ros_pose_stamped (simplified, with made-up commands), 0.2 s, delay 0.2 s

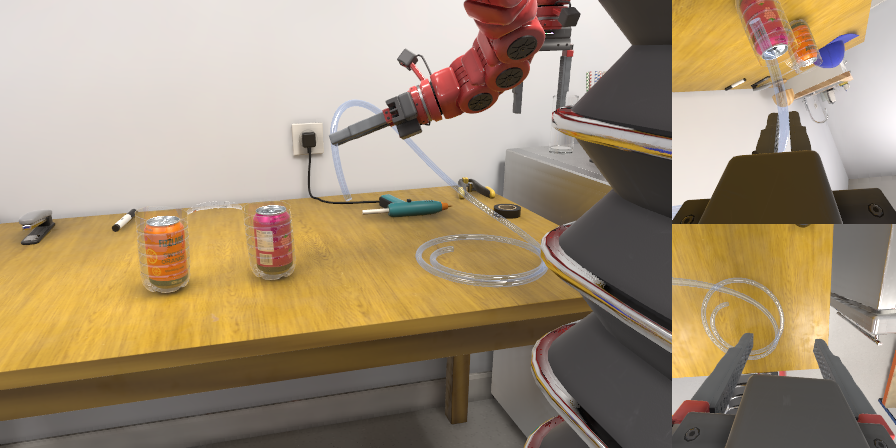R 673 -270 275, 0 0 -100, -17 -99 0, 70. L 638 120 245, 32 88 -36, -86 43 28, 11. Camera -276 307 391, 94 -18 -30, -20 -98 -3
right_pose: {position: {x: 0.6734, y: -0.2695, z: 0.2752}, orientation: {x: -0.996, y: 0.086, z: 0.001, w: 0.001}}
right_gripper: {position: 0.0698}
left_pose: {position: {x: 0.6380, y: 0.1195, z: 0.2451}, orientation: {x: -0.368, y: 0.739, z: 0.390, w: 0.408}}
left_gripper: {position: 0.0110}

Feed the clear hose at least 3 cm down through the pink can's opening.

right_pose: {position: {x: 0.6733, y: -0.2694, z: 0.2752}, orientation: {x: -0.996, y: 0.086, z: 0.001, w: 0.001}}
left_pose: {position: {x: 0.6589, y: 0.1971, z: 0.2548}, orientation: {x: -0.350, y: 0.640, z: 0.425, w: 0.535}}
left_gripper: {position: 0.0082}
